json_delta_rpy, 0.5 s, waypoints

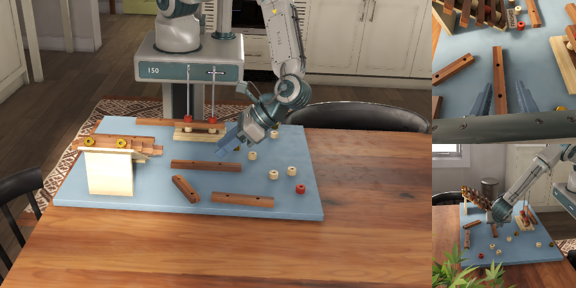R 588 161 835, -4 -71 -70, -100 5 1, 38. Camera 1604 166 1402, -88 -2 -48, -3 100 3

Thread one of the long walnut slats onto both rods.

{"arm": {"position": {"x": 9.3, "y": -1.1, "z": -4.3}, "rotation": {"roll": 0.1, "pitch": -0.5, "yaw": 1.2}}}
